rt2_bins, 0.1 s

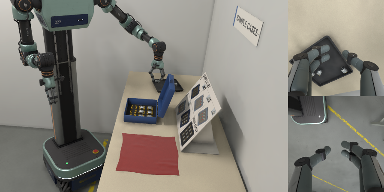R 355 -235 127, 0 0 -100, 100 1 0, 23, tips 0 -21 145, 12 20 147, -12 20 147. L 374 498 89, 0 0 -100, -88 -48 0, 28, tips 0 23 146, 12 -23 146, -12 -22 146. Base. Camera 1625 -607 845, -69 55 -47, 60 80 5

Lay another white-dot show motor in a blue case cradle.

0 128 128 128 128 128 128 208 128 128 128 128 128 128 128 128 128 119 137 128 128 128 146 197 128 128 128 128 128 128 128 128 128 128 128 128
